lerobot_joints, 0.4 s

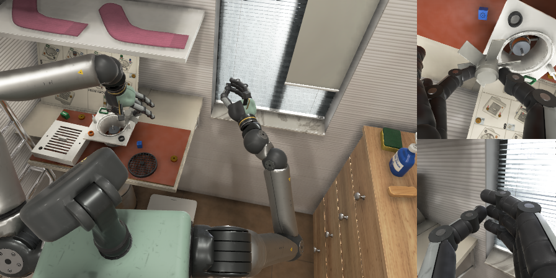R joints 19 37 9 129 -37 -32 149, 635 -260 231, 95 30 10, 30 -95 8, 0, tips 0 -8 145, 23 2 146, 0 6 148, -23 2 146. L joints 146 17 -125 100 -62 35 88, 558 91 167, 25 -1 -97, -13 99 -5, 25, tips 0 23 145, 23 -81 144, 0 -20 146, -23 -81 144. Torso joints 565. Base. Camera -184 -181 944, 63 -1 -77, 2 -100 2
{"right_j1.pos": 18.6, "right_j2.pos": 36.9, "right_j3.pos": 9.3, "right_j4.pos": 129.5, "right_j5.pos": -37.2, "right_j6.pos": -32.1, "right_j7.pos": 148.7, "right_grip.pos": 0, "right_thumb_x.pos": 0.0, "right_thumb_y.pos": -8.0, "right_thumb_z.pos": 144.6, "right_index_x.pos": 23.0, "right_index_y.pos": 2.2, "right_index_z.pos": 145.7, "right_middle_x.pos": 0.0, "right_middle_y.pos": 6.3, "right_middle_z.pos": 147.6, "right_ring_x.pos": -23.0, "right_ring_y.pos": 2.2, "right_ring_z.pos": 145.7, "left_j1.pos": 146.2, "left_j2.pos": 17.0, "left_j3.pos": -125.1, "left_j4.pos": 100.1, "left_j5.pos": -61.5, "left_j6.pos": 35.2, "left_j7.pos": 87.7, "left_grip.pos": 20, "left_thumb_x.pos": 0.0, "left_thumb_y.pos": 23.2, "left_thumb_z.pos": 144.6, "left_index_x.pos": 23.0, "left_index_y.pos": -80.7, "left_index_z.pos": 143.8, "left_middle_x.pos": 0.0, "left_middle_y.pos": -19.8, "left_middle_z.pos": 146.2, "left_ring_x.pos": -23.0, "left_ring_y.pos": -81.3, "left_ring_z.pos": 143.8, "t1.pos": 565.4, "forward.pos": 0.0, "left.pos": 0.0, "turn_left.pos": 0.0}

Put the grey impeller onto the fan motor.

{"right_j1.pos": 18.7, "right_j2.pos": 36.9, "right_j3.pos": 9.3, "right_j4.pos": 129.5, "right_j5.pos": -37.3, "right_j6.pos": -32.2, "right_j7.pos": 148.8, "right_grip.pos": 0, "right_thumb_x.pos": 0.0, "right_thumb_y.pos": -5.2, "right_thumb_z.pos": 143.6, "right_index_x.pos": 23.0, "right_index_y.pos": 1.9, "right_index_z.pos": 145.6, "right_middle_x.pos": 0.0, "right_middle_y.pos": 3.3, "right_middle_z.pos": 146.2, "right_ring_x.pos": -23.0, "right_ring_y.pos": 1.9, "right_ring_z.pos": 145.6, "left_j1.pos": 145.5, "left_j2.pos": 22.1, "left_j3.pos": -125.4, "left_j4.pos": 99.4, "left_j5.pos": -64.5, "left_j6.pos": 34.3, "left_j7.pos": 78.8, "left_grip.pos": 8, "left_thumb_x.pos": 0.0, "left_thumb_y.pos": 17.7, "left_thumb_z.pos": 142.8, "left_index_x.pos": 23.0, "left_index_y.pos": -79.9, "left_index_z.pos": 144.2, "left_middle_x.pos": 0.0, "left_middle_y.pos": -11.8, "left_middle_z.pos": 143.5, "left_ring_x.pos": -23.0, "left_ring_y.pos": -80.9, "left_ring_z.pos": 144.0, "t1.pos": 564.9, "forward.pos": 0.1, "left.pos": -0.1, "turn_left.pos": 0.0}
